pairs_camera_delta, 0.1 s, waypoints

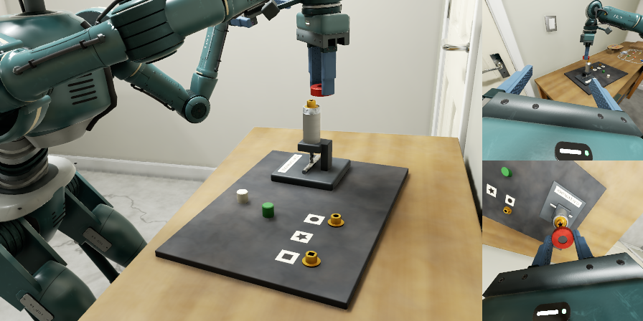R 141 -132 813, 8 92 38, -27 -35 90, 39. L 63 -358 1131, 53 37 -76, -81 48 -34, 110. Base. Camera 380, -6 -92 -39

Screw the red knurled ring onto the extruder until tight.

R: position x=-14 y=+5 z=-2 rotation rx=+0.1 ry=+0.0 rz=+0.2 grip=-6 | L: position x=+0 y=+0 z=+0 | base forward=+0 left=+1 turn_left=+0.0
